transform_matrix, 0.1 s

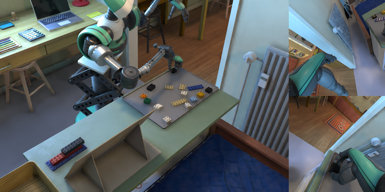R 454 100 25, -1 0 -100, 43 90 0, 26, tips 15 26 124, 23 67 125, 6 67 126, -10 40 64, -22 39 58. L 362 436 212, 0 0 -100, -100 0 0, 96, tips 15 12 123, 21 -106 124, 4 -106 125, -13 -107 122, -28 -104 102. Base. Camera 876 -1442 1115, -29 71 -64, 92 38 1
right matrix: -0.903 0.429 -0.006 0.454 0.429 0.903 0.001 0.100 0.006 -0.002 -1.000 0.025; gripper: 0.026; thumb: 0.015 0.026 0.124; index: 0.023 0.067 0.125; middle: 0.006 0.067 0.126; ring: -0.010 0.040 0.064; little: -0.022 0.039 0.058
left matrix: -0.001 -1.000 -0.001 0.362 -1.000 0.001 -0.001 0.436 0.001 0.001 -1.000 0.212; gripper: 0.096; thumb: 0.015 0.012 0.123; index: 0.021 -0.106 0.124; middle: 0.004 -0.106 0.125; ring: -0.013 -0.107 0.122; little: -0.028 -0.104 0.102
base: 0.000 0.000 0.000

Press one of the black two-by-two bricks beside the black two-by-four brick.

right matrix: -0.903 0.429 -0.006 0.454 0.429 0.903 0.001 0.100 0.006 -0.002 -1.000 0.034; gripper: 0.011; thumb: 0.019 0.060 0.111; index: 0.021 0.050 0.119; middle: 0.005 0.049 0.118; ring: -0.010 0.040 0.061; little: -0.020 0.039 0.056
